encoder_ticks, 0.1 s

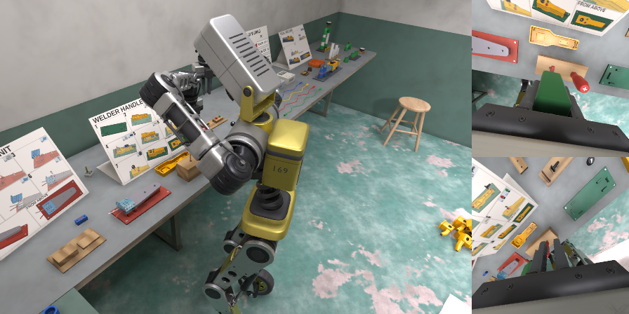R joints 104 74 -74 115 -72 115 97, 340 -330 317, 0 0 -100, -77 -64 0, 15. L joints 123 -13 -107 82 -54 73 65, 337 -142 234, 1 0 -100, -35 -94 0, 42. Torso joints 433. Base. Camera -123 823 883, 21 -78 -59, -95 -30 6
3236,2887,1210,3359,1226,3357,3146,15,3447,1895,826,2982,1437,2874,2784,42,433,0,0,2048

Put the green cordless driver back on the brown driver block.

3236,2887,1210,3359,1227,3357,3147,15,3444,1894,824,2984,1434,2869,2786,32,433,0,0,2048
